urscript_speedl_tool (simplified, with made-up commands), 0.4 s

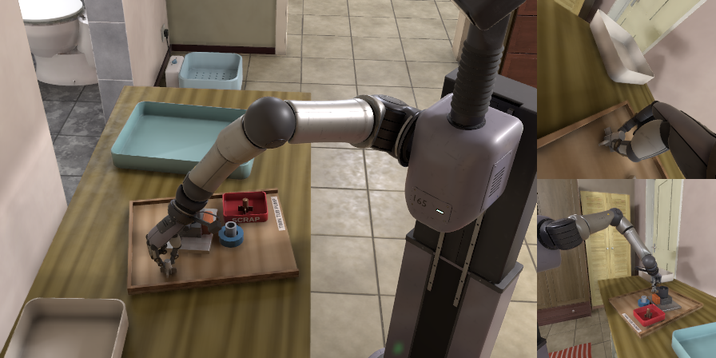R -217 1027 1010, 1 100 0, -89 1 -46, 4, tips 12 26 104, 14 47 105, 6 37 57, -9 34 51. Base. Camera 1070, 1 62 79, 100 -1 0

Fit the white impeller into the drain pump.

speedl(in_tool([-0.001, 0.000, -0.044, 0.00, 0.00, 0.00]), a=5)
rq_move(255)
set_thumb([0.000, 0.000, 0.000])
set_index([0.000, 0.000, 0.000])
set_middle([0.000, 0.000, -0.008])
set_ring([0.000, 0.003, -0.004])
set_base([0.000, 0.000, 0.000])
